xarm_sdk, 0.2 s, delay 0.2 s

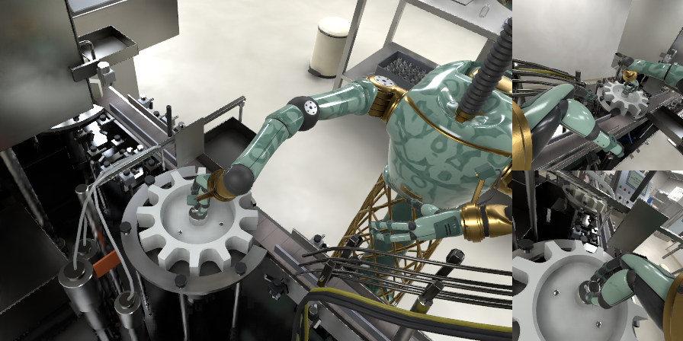R 516 -320 1021, 26 -6 -96, -47 -88 -7, 19, tips 10 24 104, 18 55 105, 3 55 105. L 337 20 1172, -19 -79 -58, -98 18 8, 81, tips 13 10 103, 18 -89 104, 3 -89 105. Camera 859 96 1757, -53 -41 -75, -69 72 9
right.set_servo_cartesian([515.9, -320.1, 1020.8, -175.7, -15.2, -29.3])
right.set_gripper_position(196)
right.move_thumb(10.3, 23.8, 104.0)
right.move_index(18.1, 54.6, 105.1)
right.move_middle(2.8, 55.4, 104.8)
left.set_servo_cartesian([337.5, 20.1, 1171.7, 172.4, -53.9, -94.3])
left.set_gripper_position(850)
left.move_thumb(12.7, 10.3, 103.3)
left.move_index(17.8, -89.0, 104.3)
left.move_middle(3.4, -89.5, 105.3)

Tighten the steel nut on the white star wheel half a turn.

right.set_servo_cartesian([517.7, -320.5, 1019.1, -175.4, -15.4, -29.9])
right.set_gripper_position(317)
right.move_thumb(11.2, 16.0, 104.0)
right.move_index(17.8, 61.7, 105.2)
right.move_middle(2.7, 61.9, 104.3)
left.set_servo_cartesian([338.1, 18.9, 1171.6, 172.5, -53.9, -94.3])
